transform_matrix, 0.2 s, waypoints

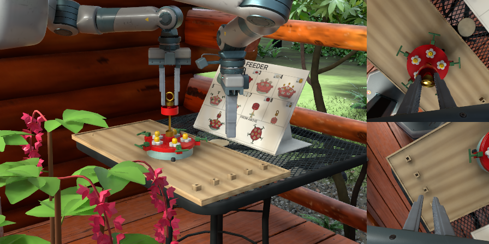R 449 -461 879, 1 0 -100, 85 52 1, 22. L 553 -201 913, -1 0 -100, 54 -84 0, 30. Camera -816 -1031 1292, 84 48 -27, 50 -87 0
right matrix: -0.522 0.853 0.008 0.449 0.853 0.522 -0.002 -0.461 -0.006 0.005 -1.000 0.879; gripper: 0.022
left matrix: 0.840 0.543 -0.006 0.553 0.543 -0.840 -0.003 -0.201 -0.007 -0.001 -1.000 0.913; gripper: 0.030

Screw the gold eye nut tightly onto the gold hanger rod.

right gripper: 0.023
left matrix: 0.890 -0.456 -0.004 0.555 -0.456 -0.890 -0.005 -0.202 -0.001 0.006 -1.000 0.913; gripper: 0.012
